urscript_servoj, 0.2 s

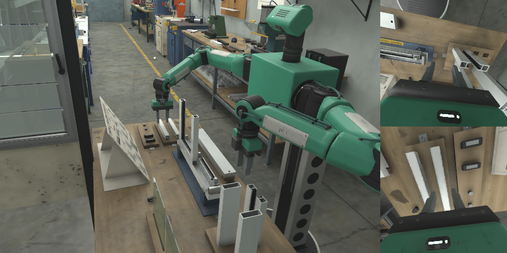R joints 88 74 -104 110 -96 75 -54, 499 -435 890, 0 0 -100, 100 1 0, 40. L joints 94 73 -86 137 97 -95 64, 388 303 1041, 0 -1 -100, 0 100 -1, 44. Torso joints 644. Base. Camera 800 1012 1577, -27 -86 -44, -96 29 2
servoj([1.5327, 1.3001, -1.8082, 1.9173, -1.6764, 1.3113, -0.9450]) # right
rq_move(163) # right
servoj([1.6489, 1.2748, -1.4957, 2.3854, 1.6954, -1.6498, 1.1207]) # left
rq_move(153) # left
set_torso([0.644])
set_base([0.000, 0.000, 0.0000])

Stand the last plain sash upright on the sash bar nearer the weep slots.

servoj([1.5325, 1.2989, -1.8084, 1.9158, -1.6766, 1.3117, -0.9451]) # right
servoj([1.6180, 1.4072, -1.4928, 2.3656, 1.6637, -1.6506, 0.9673]) # left
set_base([0.000, 0.000, -0.0004])
